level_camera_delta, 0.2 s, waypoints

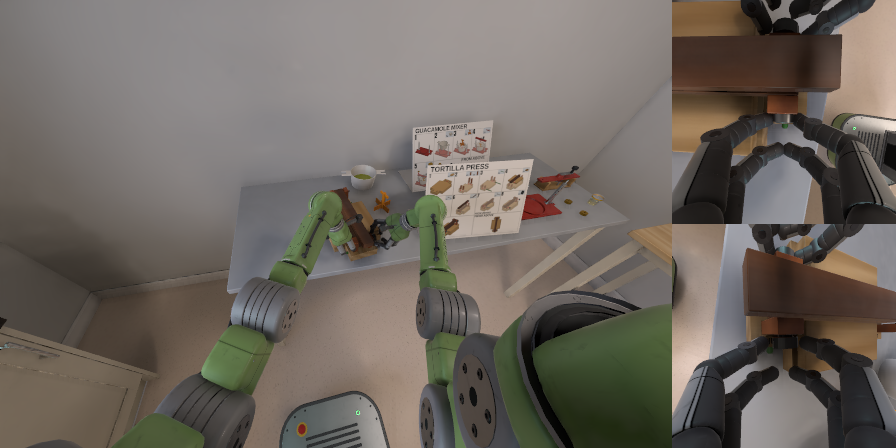R 162 662 541, -44 85 30, -30 -46 84, 33, tips 19 -24 147, 18 25 147, -18 13 144, -18 -14 144. L 37 661 497, 27 95 16, 33 7 -94, 19, tips 18 16 147, 18 -19 146, -18 -7 143, -18 7 143. Base. Camera 730, 0 74 68, 100 0 0

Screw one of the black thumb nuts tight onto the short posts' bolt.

R500499501539500513504t500498500i500501500m500510502r500491502 L500500501500500500485t500491496i503514495m500504498r500497499 B500501500
